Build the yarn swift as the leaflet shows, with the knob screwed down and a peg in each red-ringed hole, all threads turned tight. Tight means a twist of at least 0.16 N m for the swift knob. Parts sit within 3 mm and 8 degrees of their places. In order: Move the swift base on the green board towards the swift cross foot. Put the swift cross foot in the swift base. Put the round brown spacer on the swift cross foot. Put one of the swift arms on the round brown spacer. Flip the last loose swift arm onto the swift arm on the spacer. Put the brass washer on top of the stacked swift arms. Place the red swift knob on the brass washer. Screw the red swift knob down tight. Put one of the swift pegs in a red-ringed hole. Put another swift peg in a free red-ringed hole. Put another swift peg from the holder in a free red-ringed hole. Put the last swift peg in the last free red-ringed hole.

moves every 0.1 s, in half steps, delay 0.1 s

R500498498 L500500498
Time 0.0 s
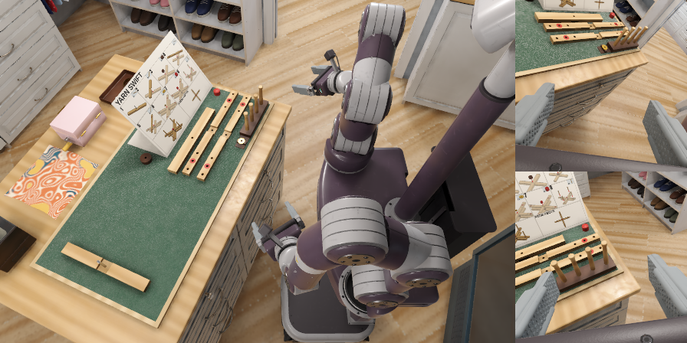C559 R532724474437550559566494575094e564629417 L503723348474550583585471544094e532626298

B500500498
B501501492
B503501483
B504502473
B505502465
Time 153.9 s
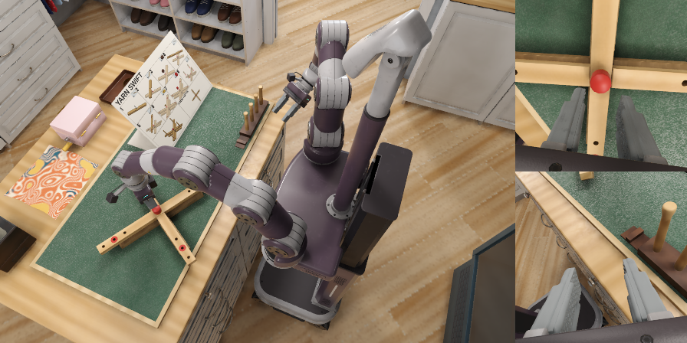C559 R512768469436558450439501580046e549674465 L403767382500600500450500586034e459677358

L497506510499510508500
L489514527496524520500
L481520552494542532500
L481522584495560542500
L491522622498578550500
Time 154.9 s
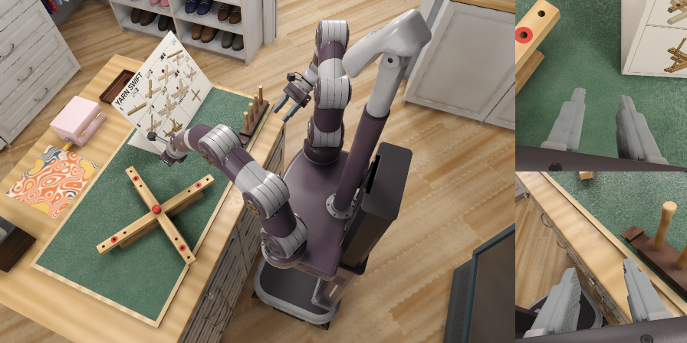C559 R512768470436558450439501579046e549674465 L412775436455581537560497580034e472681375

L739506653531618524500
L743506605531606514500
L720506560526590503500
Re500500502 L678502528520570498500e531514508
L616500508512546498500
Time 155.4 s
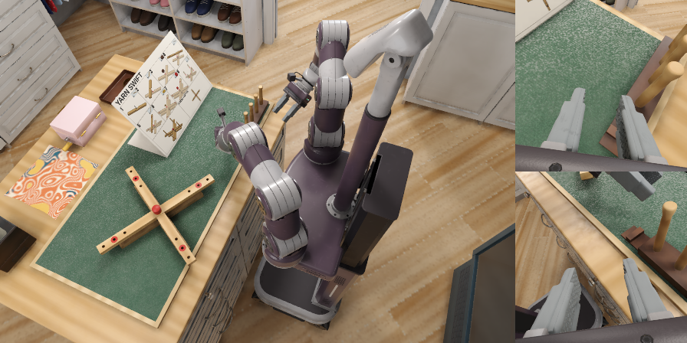C559 R512768470436558450439501579046e549674465 L469777466499563578600501501034e487687382

L556500501506524497500
L518498498
hold
hold
L502510512502502500500
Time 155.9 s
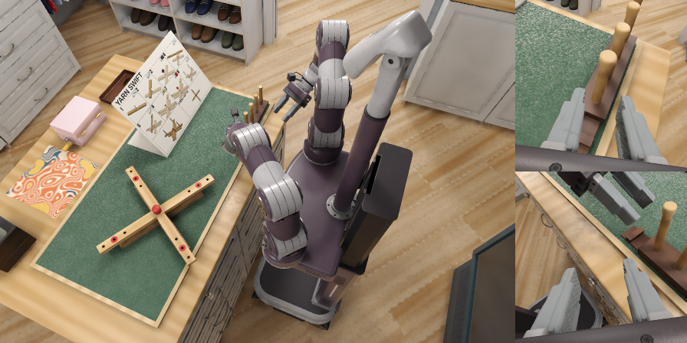C559 R512768469436558450439501580046e549674465 L479777467511559580599500486034e490688382

L503520527
L505528537
L507530541
L505528537
L504522531
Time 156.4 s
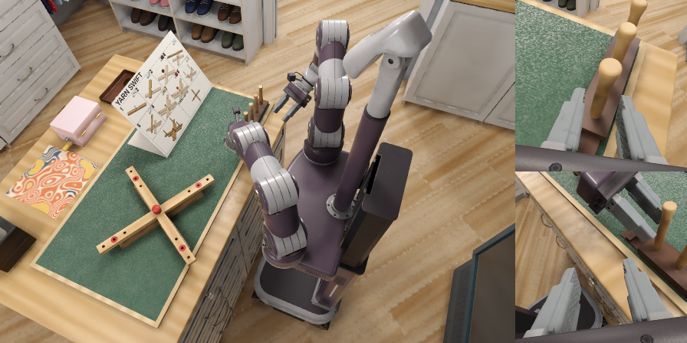C559 R512768470436558450439501580046e549674465 L480784476512559580599500485034e489694388

L504512517
hold
L500498498
hold
L500498498500500500466
hold
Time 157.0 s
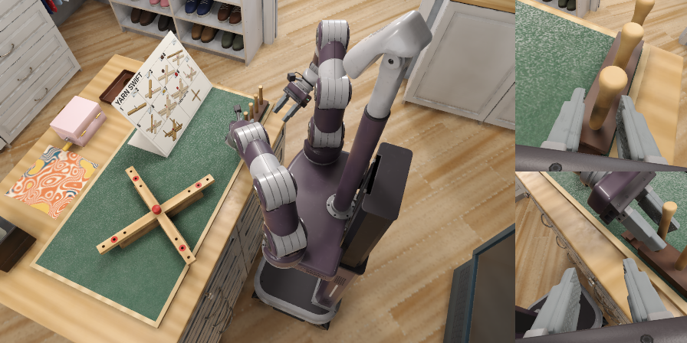C559 R512768469436558450439501580046e549674465 L481786479512559580599500485034e489698391

hold
hold
hold
L500488498
L500478498
L500464498
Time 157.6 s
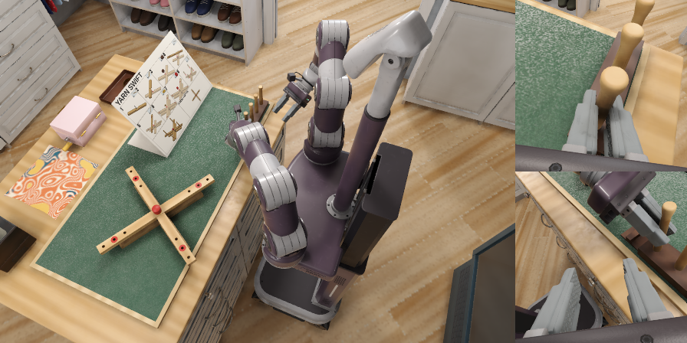C559 R512768470436558450439501580046e549674465 L481786479512559580599500485013e489698391

L500456496
L500460496
L500470498
L502484498
hold
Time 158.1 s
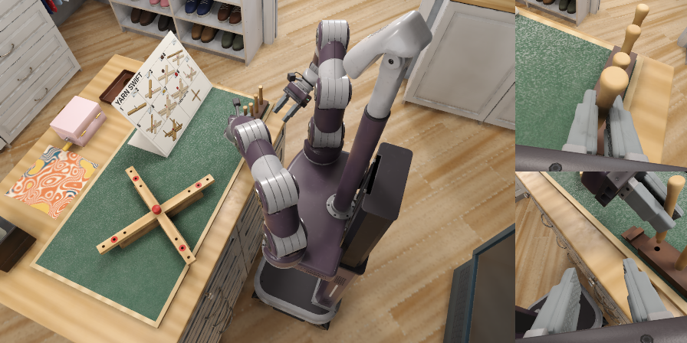C559 R512768469436558450439501579046e549674465 L481777479512559580599500485013e490692389

hold
hold
L487494488500498500500
L471490474500496500500
L449484457500494500500
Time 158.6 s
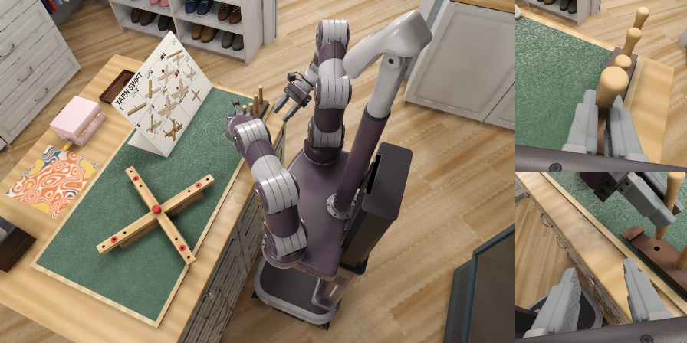C559 R512768470436558450439501580046e549674465 L479775478511559580599500486013e490691388

L432480443500494500500
L422478434500492500500
L418478433500492500500
L416478431500490500500
L414476431500490500500
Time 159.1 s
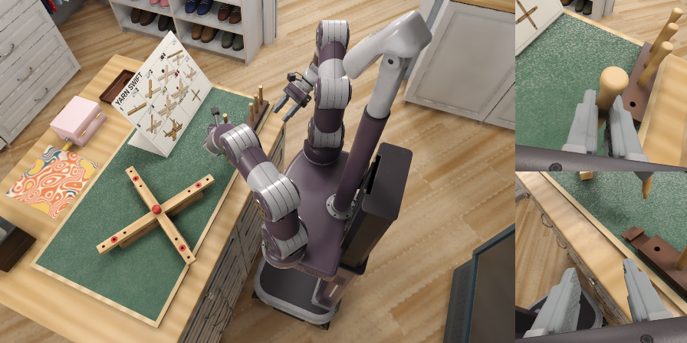C559 R512768469436558450439501579046e549674465 L460770463506558581600500493013e483685379

L416476431500490500500
L416478431498492500500
L416480427498492500500
L416482427500492500500
L419484425500490500500
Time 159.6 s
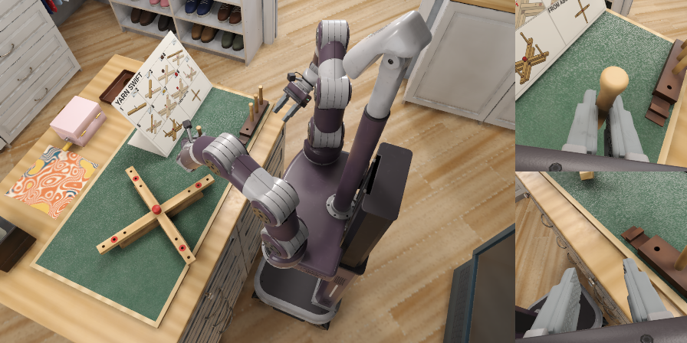C559 R512768470436558450439501580046e549674465 L438765445500558581600499500013e475680368

L421488422500492500500
L423492420500492500500
L424494418500492500500
L424496418500492500500
L426500416500492500500
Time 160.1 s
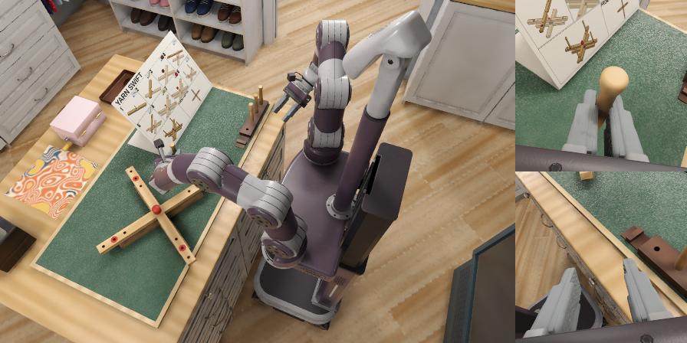C559 R512768470436558450439501580046e549674465 L418762425495558581600499507013e467680358

L428502414
L430504413500494502500
L432506411500494502500
L435510409500494500500
L435512409498494500500
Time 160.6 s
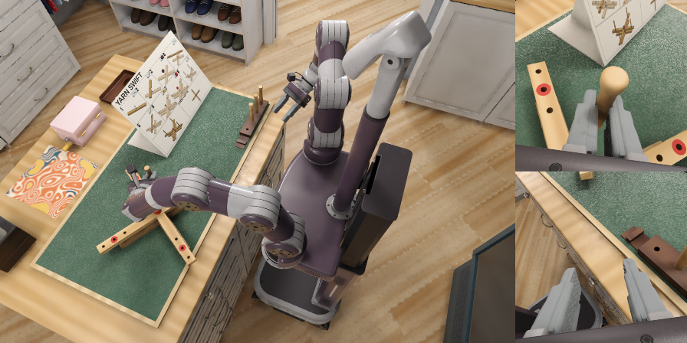C559 R512768469436558450439501580046e549674465 L400764403490558581599499512013e457684347

L436514411498494500500
L439514410500494500500
L439514410500494502500
L439514410500494502500
L438514412
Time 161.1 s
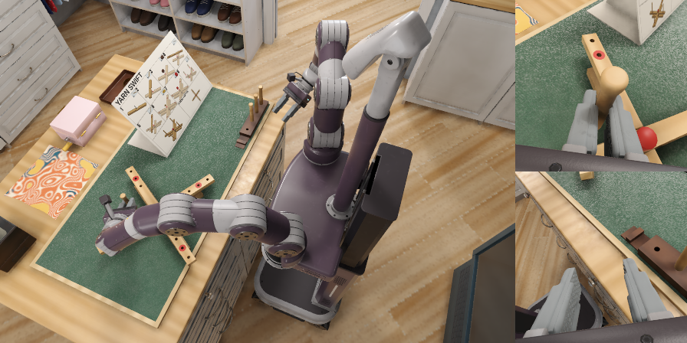C559 R512768469436558450439501580046e549674465 L383768380487558580599499517013e447693335

L440514414500494500500
L446514419
L457510438500496502500
L471506458500496502500
L486500480
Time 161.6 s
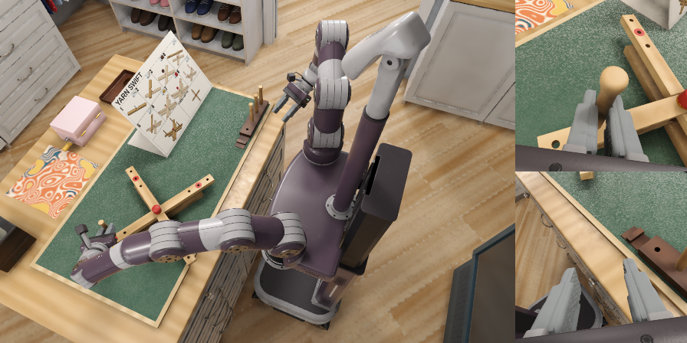C559 R512768469436558450439501580046e549674465 L369771360485558580598499520013e440706324

hold
L502498500
hold
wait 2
L502498500
L502498502
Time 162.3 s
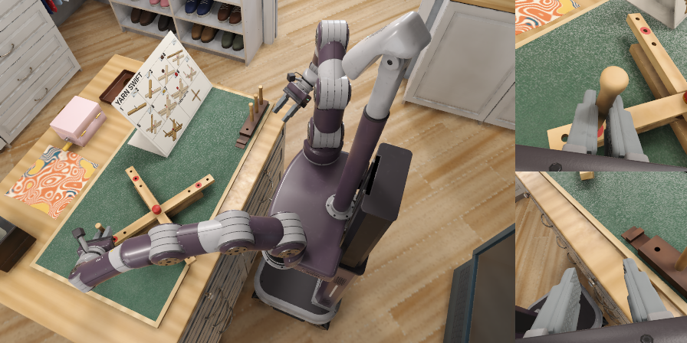C559 R512768469436558450439501580046e549674465 L368771358484558580598499521013e439708323

hold
hold
hold
L504502499
L506508497
L504512497
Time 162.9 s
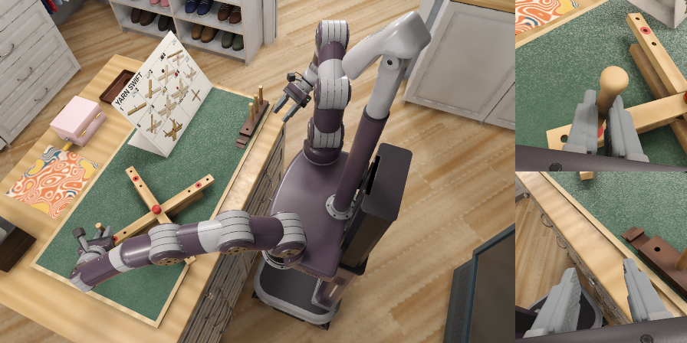C559 R512768469436558450439501580046e549674465 L368772359484558580598499521013e439708323

L502512498
L502510500
L502510500
L502510500
L502510498
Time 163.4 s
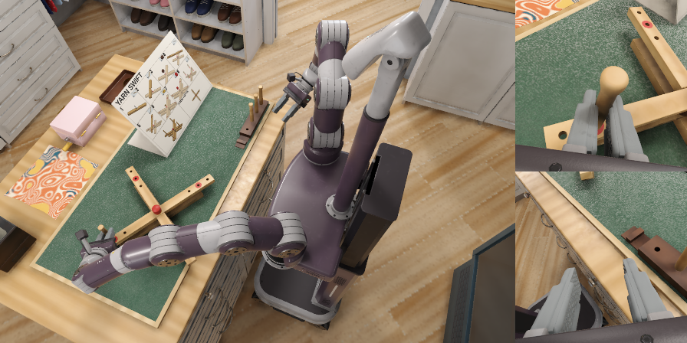C559 R512768469436558450439501580046e549674465 L368775359484558580598499521013e438710323

L504510499
L504508497
hold
hold
hold
L502498498500500500521
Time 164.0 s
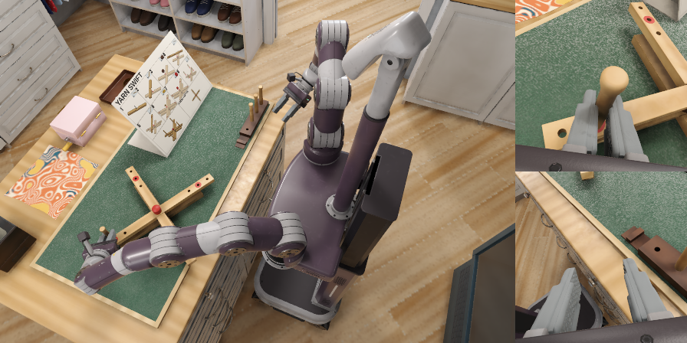C559 R512768469436558450439501580046e549674465 L369778358484558580598499521013e438712323

hold
hold
L502498500
L503492492
L507482479
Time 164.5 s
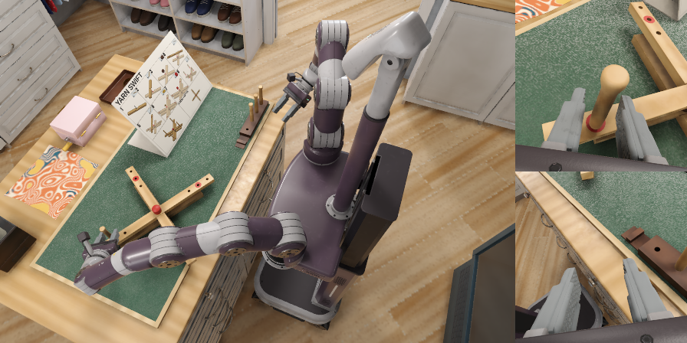C559 R512768469436558450439501580046e549674465 L369778358484558580598499521034e438712322

L513468459
L524452440500502500500
L547452445500504500500
L580464476500506500500
L604478507500510500500
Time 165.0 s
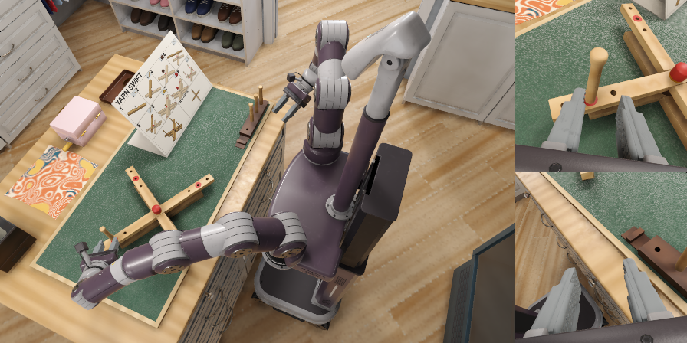C559 R512768469436558450439501579046e549674465 L376769347484558580598499520034e442704317

L614486522500512500500
L610490536500512498500
L602494551500514498500
L594498568502518498500
L587502579502520498500
